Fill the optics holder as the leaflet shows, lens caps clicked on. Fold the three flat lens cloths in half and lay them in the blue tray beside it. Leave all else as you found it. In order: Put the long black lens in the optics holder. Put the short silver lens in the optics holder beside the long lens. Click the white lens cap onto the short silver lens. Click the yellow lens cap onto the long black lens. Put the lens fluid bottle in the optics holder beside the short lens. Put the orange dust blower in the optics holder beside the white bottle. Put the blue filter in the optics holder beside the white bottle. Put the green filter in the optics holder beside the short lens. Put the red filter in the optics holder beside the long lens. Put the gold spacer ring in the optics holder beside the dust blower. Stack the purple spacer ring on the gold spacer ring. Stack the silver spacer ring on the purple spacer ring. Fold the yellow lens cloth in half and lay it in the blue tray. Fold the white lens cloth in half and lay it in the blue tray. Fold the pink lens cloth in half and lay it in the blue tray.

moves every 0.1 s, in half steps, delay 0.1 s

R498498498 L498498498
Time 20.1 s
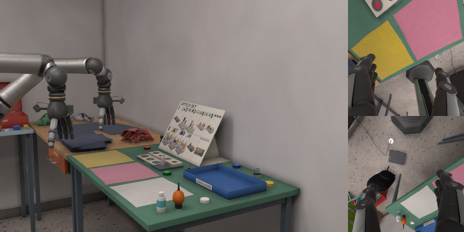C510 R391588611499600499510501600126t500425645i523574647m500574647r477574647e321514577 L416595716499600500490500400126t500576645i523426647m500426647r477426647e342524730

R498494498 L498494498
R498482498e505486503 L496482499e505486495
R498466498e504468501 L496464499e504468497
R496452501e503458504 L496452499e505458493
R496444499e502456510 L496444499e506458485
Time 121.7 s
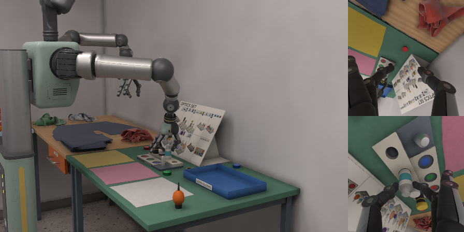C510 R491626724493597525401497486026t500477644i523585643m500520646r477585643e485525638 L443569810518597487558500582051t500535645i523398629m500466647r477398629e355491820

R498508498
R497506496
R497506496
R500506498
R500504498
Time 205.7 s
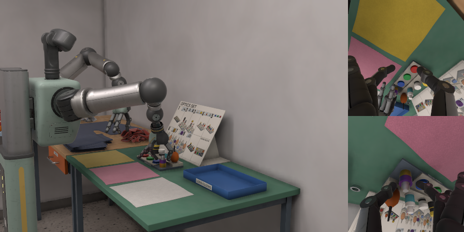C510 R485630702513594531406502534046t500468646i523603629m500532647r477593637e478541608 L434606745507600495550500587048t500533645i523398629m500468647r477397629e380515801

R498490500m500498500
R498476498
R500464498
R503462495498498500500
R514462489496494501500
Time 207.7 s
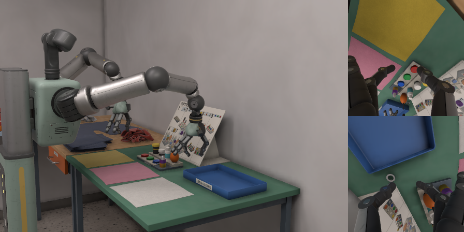C510 R525623694499600505404501472044t500468645i523602629m500530647r477602630e481533635 L434606745507600496550500587048t500533645i523398629m500468647r477397629e380515801

R534530523
R530530521
R523528516
R515524514
R508518509
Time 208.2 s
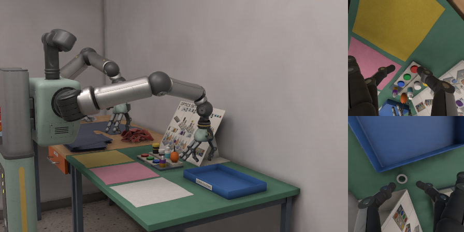C510 R534632700499600503405501469044t500468645i523602629m500530647r477602630e482539647 L434606745507600495550500587048t500533645i523398629m500468647r477397629e380515801

R503510504
R502504500
hold
hold
R496498501
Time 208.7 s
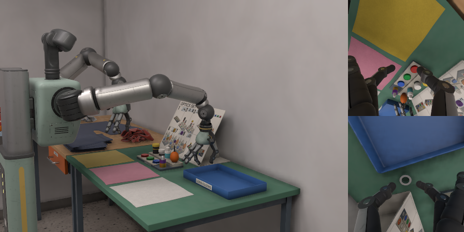C510 R535634701500600503405501469044t500468645i523602629m500530647r477602630e482541648 L434606745507600495550500586048t500533645i523398629m500468647r477397629e380515801

R496504501
R498512502
R498516502
R498514500
R498510500
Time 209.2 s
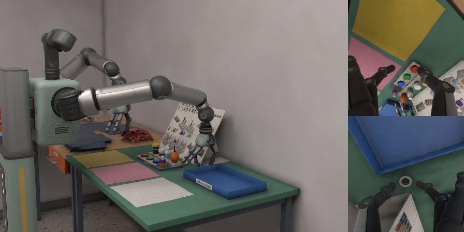C510 R535637701500600503405501469044t500468645i523602629m500530647r477602630e483543649 L434606745507600495550500587048t500533645i523398629m500468647r477397629e380515801

R498510500
R498510500
R496508499
R496504499
R498502498
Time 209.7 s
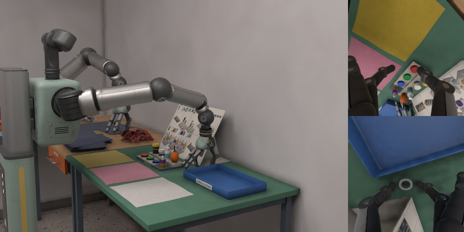C510 R535640701500600503405501469044t500468645i523602629m500530647r477602630e483544649 L434606745507600495550500587048t500533645i523398629m500468647r477397629e380515801

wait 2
Rt500502500m500498500
Rt500505500m500495500
Rt500505500
R498498500t500505500m500494500
Rt500505500m500494500
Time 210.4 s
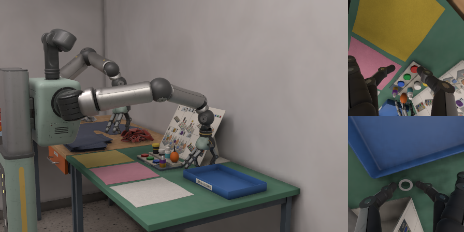C510 R535640701500600503405501469037t500472645i523602629m500527647r477602630e483544649 L434606745507600495550500587048t500533645i523398629m500468647r477397629e380515801

Rt500505500m500494500
Rt500505500m500494500
Rt500505500m500494500
Rt500502499m500496498
Rt500505498i500497503m500490497r500499501
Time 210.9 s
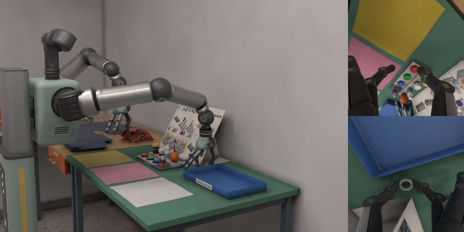C510 R535640701500600503405501469028t500477645i523602629m500522648r477602630e483544649 L434606745507600495550500587048t500533645i523398629m500468647r477397629e380515801

Rt500508497i500494505m500486495r500495504
Rt500509497i500494505r500492506
Rt500509497i500494505m500486495r500493505
Ri500494505r500493505
Ri500493505r500493504
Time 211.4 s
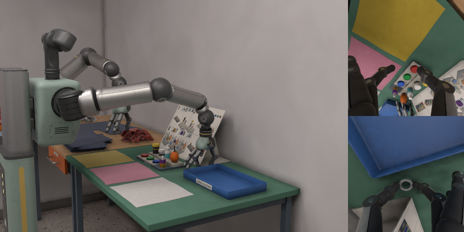C510 R535640701500600504405501469026t500477645i523596635m500521646r477594636e483544649 L434606745507600495550500587048t500533645i523398629m500468647r477397629e380515801

Ri500493505r500493504
Rm500487496r500493504
Ri500495503r500493504
R496492499i500497502r500493504
R496486499i500498501r500494503
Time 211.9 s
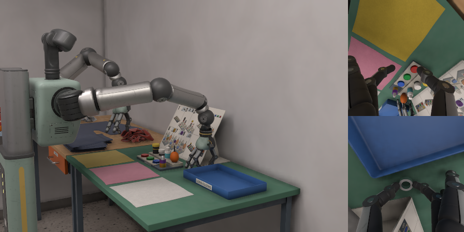C510 R535640701500600503405501469026t500477645i523587641m500521646r477583643e483544649 L434606745507600495550500587048t500533645i523398629m500468647r477397629e380515801

R498484500i500498501r500496502
R498486498
R498490498
Ri500498501
hold
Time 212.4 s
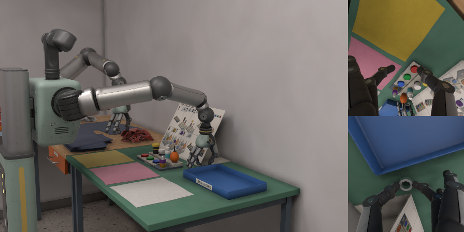C510 R535637701500600504405501469026t500477645i523584643m500521646r477578645e483543649 L434606745507600495550500587048t500533645i523398629m500468647r477397629e380515801

hold
R489482494
R481466485i500498501
R474458478
R465462476e495470458
R456462471502500500500e493468446
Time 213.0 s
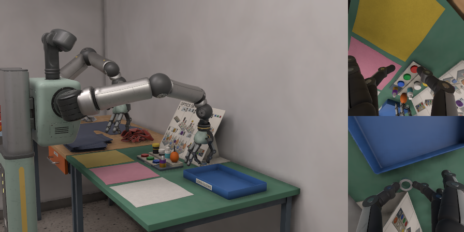C510 R531631698500600504405501469026t500477645i523582644m500521646r477578645e482537640 L434606745507600495550500586048t500533645i523398629m500468647r477397629e380515801

R448466468
R440470468500504500500
R436472470500510498500
R432474473500516500500
R432480479500522500500
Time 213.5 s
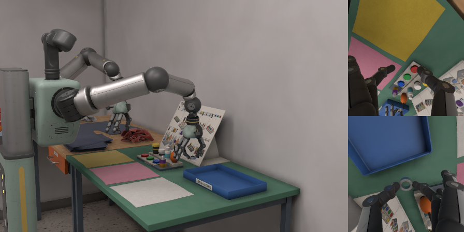C510 R517623689502600504403503474026t500477645i523582644m500521646r477578645e479532622 L434606745507600495550500587048t500533645i523398629m500468647r477397629e380515801

R431482490500528500500
R435486499500530502500e491486483
R439490509500532502500e490472500
R442494516500532502500
R447496523500530502500
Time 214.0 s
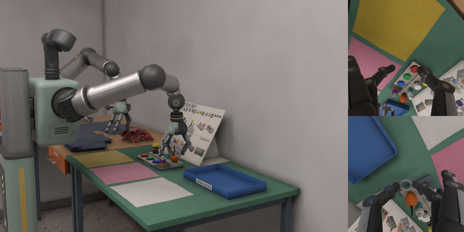C510 R500620688503600504400503501026t500477645i523582644m500521646r477578645e477528617 L434606745507600495550500587048t500533645i523398629m500468647r477397629e380515801

R452498529500528500500
R459500533500524500500
R463502535500520502500
R471504533500516502500
R477506532500514500500
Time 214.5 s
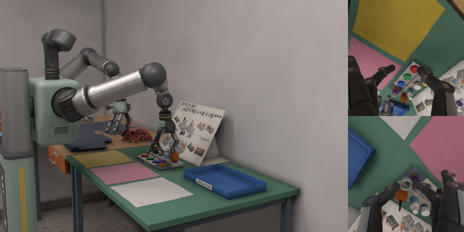C510 R489620696504600503403503524026t500477645i523582644m500521646r477578645e478528624 L434606745507600495550500587048t500533645i523398629m500468647r477397629e380515801

R482506525500510500500
R487506518
R492504512500502500500
R495504505500502500500
hold
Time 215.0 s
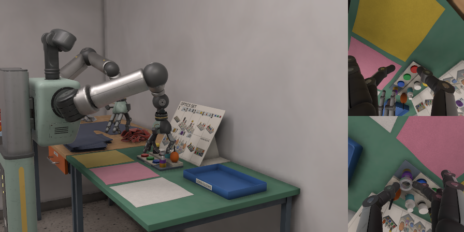C510 R485622702504600503405503531026t500477645i523582644m500521646r477578645e479529629 L434606745507600495550500586048t500533645i523398629m500468647r477397629e380515801

hold
hold
R498502500
R498506502
R498510500
R498510500
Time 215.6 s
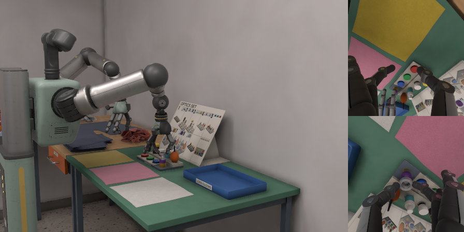C510 R485623702504600503405503531026t500477645i523582644m500521646r477578645e480530630 L434606745507600495550500587048t500533645i523398629m500468647r477397629e380515801

R498510500
R498510500
R498510498e501500506
R498510498
R498508500
